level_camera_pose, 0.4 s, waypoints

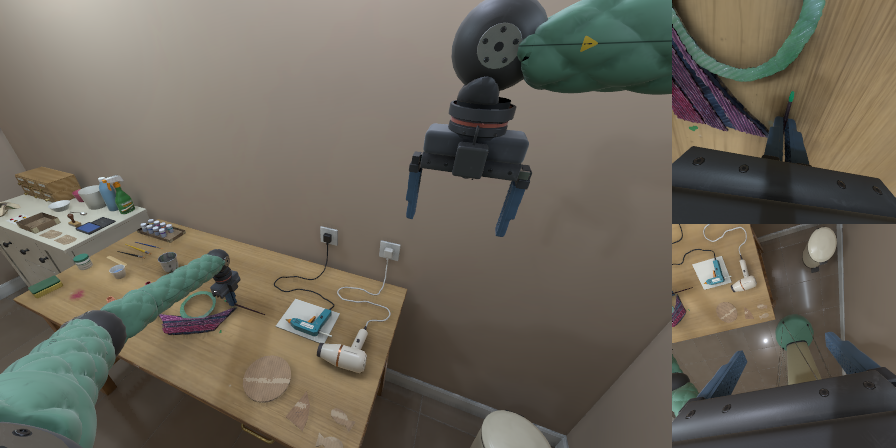R 168 214 358, 0 100 0, 92 0 -39, 110. L -420 902 840, 10 99 -4, 37 0 93, 5. Camera 917, 0 53 85, 100 0 0
R542554340500600500592500461110 L395725460510599496537500593005

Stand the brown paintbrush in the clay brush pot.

R542554339 L392697467481597513543496590000
